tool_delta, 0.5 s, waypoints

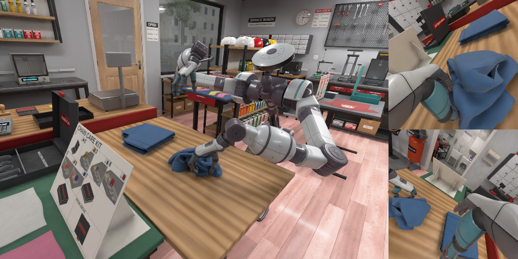R -35 249 1127, 0 100 0, -70 0 -72, 119, tips 21 -14 152, 30 130 154, 6 130 155. L 70 539 784, 0 100 0, 100 0 -4, 50, tips 21 -23 153, 30 -93 155, 6 -94 154. Base. Camera 572, 2 39 92, 100 -5 0

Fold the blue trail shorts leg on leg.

R500500500 L503499508500500500499t500500499i500501500m500500500 B500500500
